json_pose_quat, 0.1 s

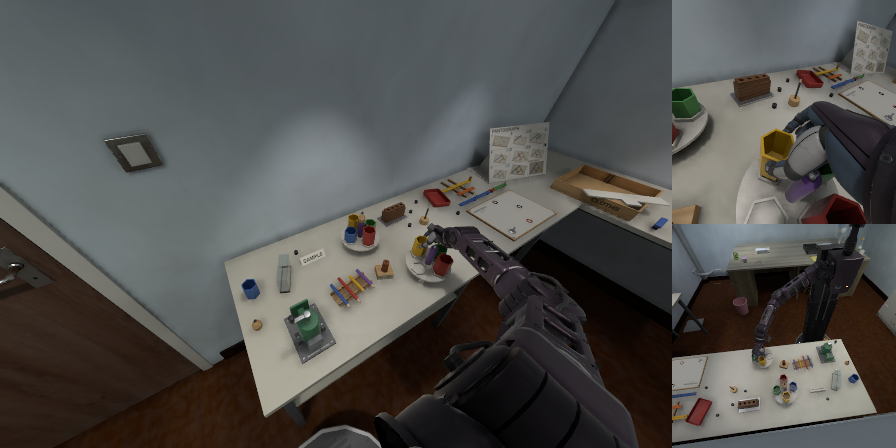R 446 -605 114, 40 25 -88, 52 -85 -1, 25, tips 13 13 104, 13 65 105, 5 37 53, -9 35 47, -18 35 43. Base. Head -31 42. Camera 122 -47 709, 64 -38 -67, -51 -86 0
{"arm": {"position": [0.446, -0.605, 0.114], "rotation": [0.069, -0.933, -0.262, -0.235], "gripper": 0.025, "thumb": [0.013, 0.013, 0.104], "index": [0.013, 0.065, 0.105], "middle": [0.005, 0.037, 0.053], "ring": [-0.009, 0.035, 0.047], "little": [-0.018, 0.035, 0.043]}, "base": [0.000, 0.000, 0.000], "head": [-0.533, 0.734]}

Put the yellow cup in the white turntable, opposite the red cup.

{"arm": {"position": [0.446, -0.605, 0.103], "rotation": [0.068, -0.934, -0.262, -0.234], "gripper": 0.010, "thumb": [0.014, 0.026, 0.102], "index": [0.014, 0.053, 0.103], "ring": [-0.008, 0.035, 0.047]}}
